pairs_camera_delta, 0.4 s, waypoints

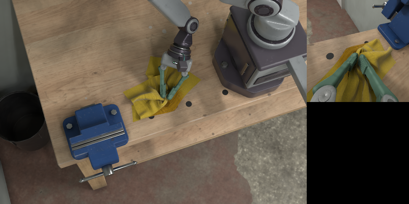R 40 -24 1273, -26 91 33, -95 -30 6, 2. Camera 1207, 4 -34 -94

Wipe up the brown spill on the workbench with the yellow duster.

position x=+26 y=+11 z=-1 rotation rx=+0.0 ry=+0.3 rz=-0.8 grip=-2
